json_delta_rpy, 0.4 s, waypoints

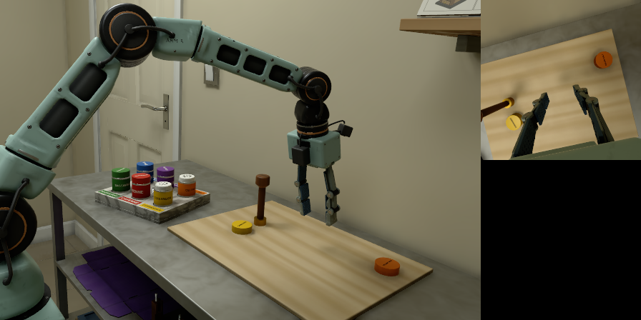R 631 -148 110, 22 0 -98, 3 -100 1, 61. Base. Camera -78 -723 450, 62 74 -25, 77 -63 5

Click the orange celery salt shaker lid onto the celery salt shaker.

{"arm": {"position": {"x": 37.7, "y": -92.8, "z": -13.0}, "rotation": {"roll": 0.1, "pitch": -1.3, "yaw": -7.1}}}
